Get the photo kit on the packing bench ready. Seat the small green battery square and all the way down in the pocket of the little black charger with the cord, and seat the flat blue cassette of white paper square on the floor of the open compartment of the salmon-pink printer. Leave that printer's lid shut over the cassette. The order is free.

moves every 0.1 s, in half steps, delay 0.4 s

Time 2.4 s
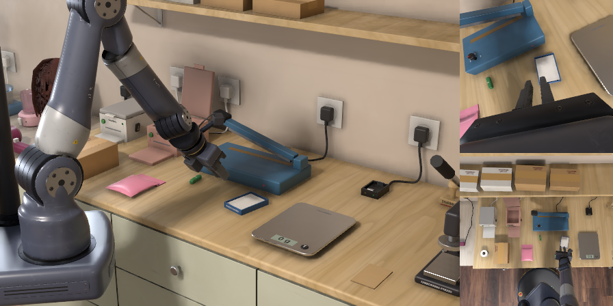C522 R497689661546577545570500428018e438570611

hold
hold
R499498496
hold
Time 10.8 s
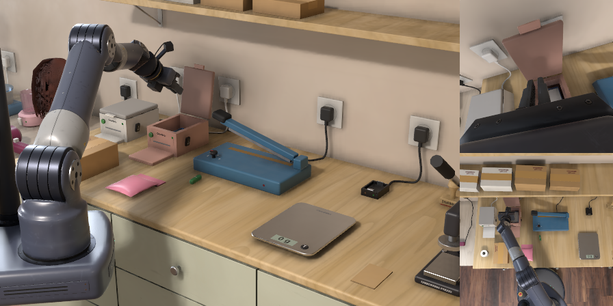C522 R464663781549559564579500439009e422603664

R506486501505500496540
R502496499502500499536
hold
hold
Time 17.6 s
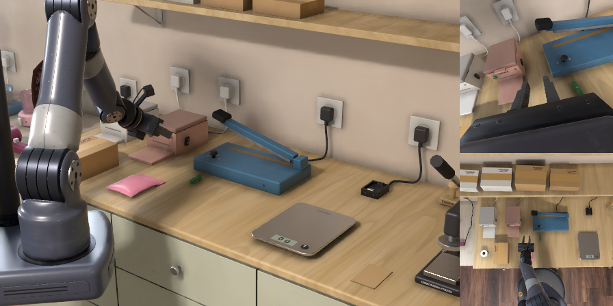C522 R458681713551558564578500437030e419575634

R520524445494500502500
R511516466497500502500
hold
hold
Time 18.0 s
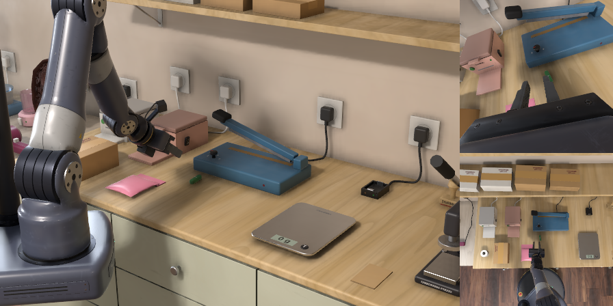C522 R466688695549563560577500437030e425573629

R500498497
hold
R507508505
R518526519500502500500
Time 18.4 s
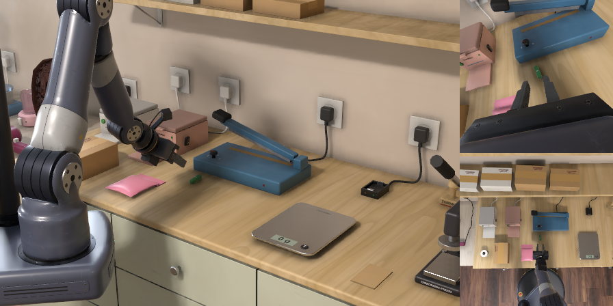C522 R467690691548564559577500437030e427574629

R531542532
R537552540500502500500
R533550535502502499500
R521540524
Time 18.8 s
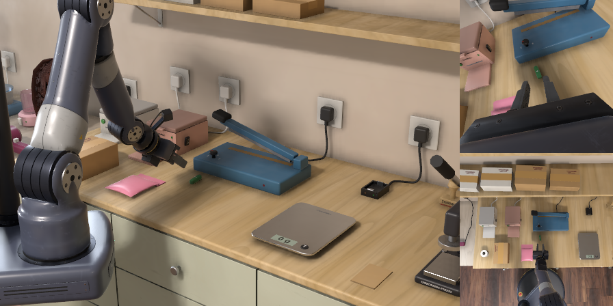C522 R469692693549565559577500436030e429576632

R513528513
R509526508
R505522503
R501512502
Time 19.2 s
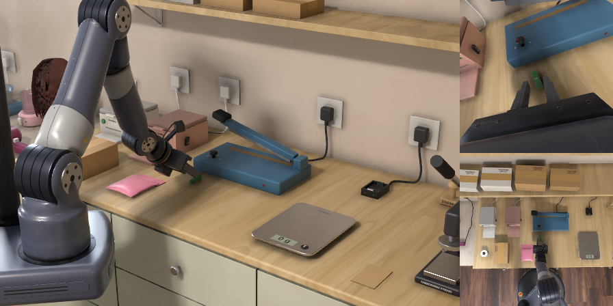C522 R475703701550564558576500435030e436585643

R500502500
hold
R500498497500500500470
hold
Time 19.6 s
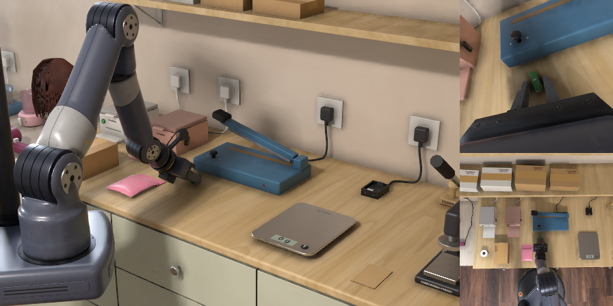C522 R477708702550564559576500435030e438589647

hold
R499500498
hold
hold
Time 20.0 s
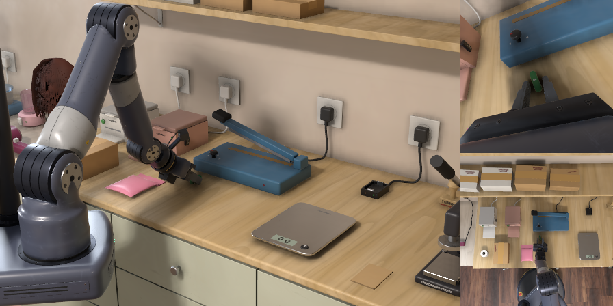C522 R477707702550564559576500435018e438589647

hold
hold
R500474497
R505446496
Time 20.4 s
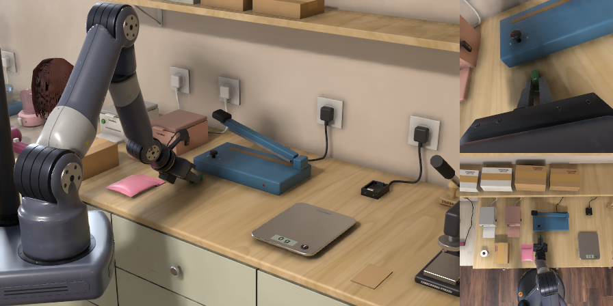C522 R477707702550564559576500435013e438589647

R524424491500504500500
R546414484500506500500
R569422478500508500500
R587434472500510500500
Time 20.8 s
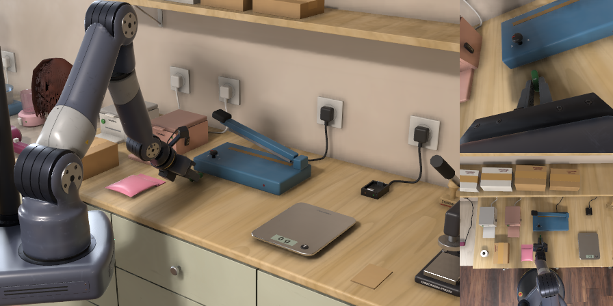C522 R477702702550564559576500435013e436585643

R596448467498510501500
R599454467498510501500
R603458466497508500500
R604464463497506500500
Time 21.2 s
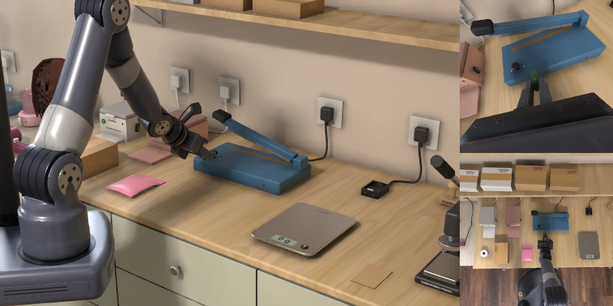C522 R491686698553564555572500431013e436577629

R604472463498504501500
R605478462497502502500
R605486462
R604494463500500503500
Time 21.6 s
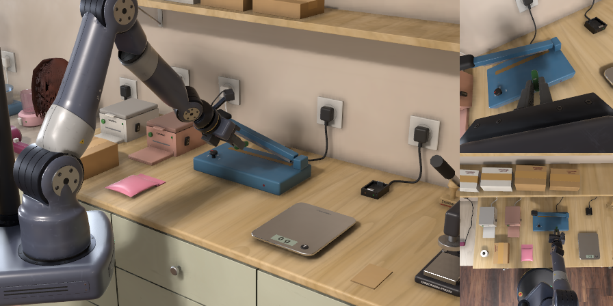C522 R513677692555566551569499427013e442575622

R605502465498498504500
R605508465498496504500
R602516465500494503500
R601524466500492500500
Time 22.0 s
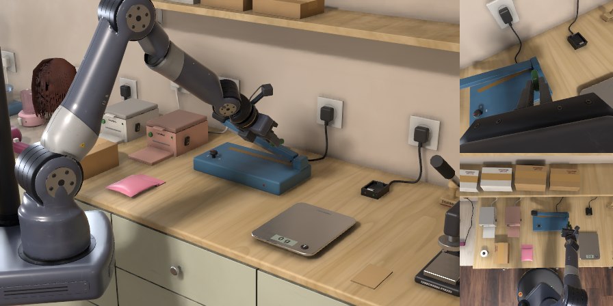C522 R536674685554568550568500427013e453580619

R599530467500490500500
R598536468500488500500
R595542468502488499500
R591548473503488498500
